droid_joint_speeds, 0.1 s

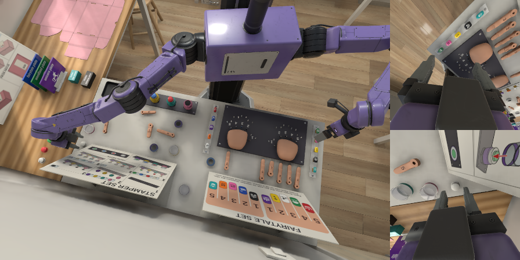R joints 103 35 -72 50 -143 94 -4, 365 -757 61, 0 0 -100, 96 -26 0, 40. L joints 155 72 36 124 74 108 -147, 400 309 165, 0 0 -100, 41 -91 0, 94. Torso joints 649. Base. Camera 612 -207 984, -29 -1 -96, 4 100 -3

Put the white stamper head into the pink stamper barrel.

[-0.20, 0.03, 0.15, -0.02, 0.16, -0.17, 0.06, 0.57, 0.02, 0.02, -0.01, 0.01, -0.02, 0.01, -0.01, 0.00, 0.000, 0.000, 0.000, 0.00]
